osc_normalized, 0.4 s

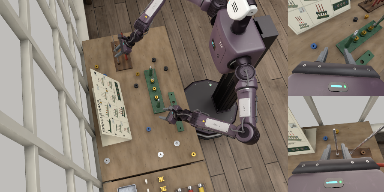R 694 -254 154, 71 0 -71, 0 -100 0, 34. L 480 208 95, 55 -46 -70, -64 -77 0, 52. Base. Camera 684 774 1744, -6 -39 -92, -98 20 -2

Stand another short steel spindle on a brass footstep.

[0.013, -0.005, -0.008, 0.007, -0.008, 0.000, 1.00, -0.003, 0.000, 0.002, 0.000, 0.000, 0.000, 0.06, 0.000, 0.000, 0.000]
